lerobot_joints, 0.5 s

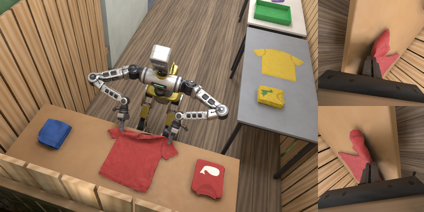R joints 81 61 -100 139 -151 68 4, 424 -167 811, 69 15 -70, -72 9 -69, 3. L joints 102 62 -123 142 -153 66 16, 411 191 811, 70 -9 -71, 71 15 69, 3. Torso joints 280. Base. Camera 1313 291 2322, -61 -14 -78, -31 95 7
{"right_j1.pos": 81.3, "right_j2.pos": 61.3, "right_j3.pos": -100.2, "right_j4.pos": 138.9, "right_j5.pos": -151.2, "right_j6.pos": 67.9, "right_j7.pos": 3.6, "right_grip.pos": 3, "left_j1.pos": 101.6, "left_j2.pos": 61.6, "left_j3.pos": -123.1, "left_j4.pos": 142.0, "left_j5.pos": -153.0, "left_j6.pos": 65.7, "left_j7.pos": 15.8, "left_grip.pos": 2, "t1.pos": 279.6, "forward.pos": 0.0, "left.pos": 0.0, "turn_left.pos": 0.0}

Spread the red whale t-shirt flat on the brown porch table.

{"right_j1.pos": 81.5, "right_j2.pos": 61.4, "right_j3.pos": -100.0, "right_j4.pos": 139.0, "right_j5.pos": -150.3, "right_j6.pos": 67.9, "right_j7.pos": 3.3, "right_grip.pos": 12, "left_j1.pos": 101.9, "left_j2.pos": 61.9, "left_j3.pos": -123.1, "left_j4.pos": 142.0, "left_j5.pos": -152.1, "left_j6.pos": 65.2, "left_j7.pos": 15.2, "left_grip.pos": 16, "t1.pos": 279.5, "forward.pos": -0.1, "left.pos": 0.0, "turn_left.pos": 0.0}
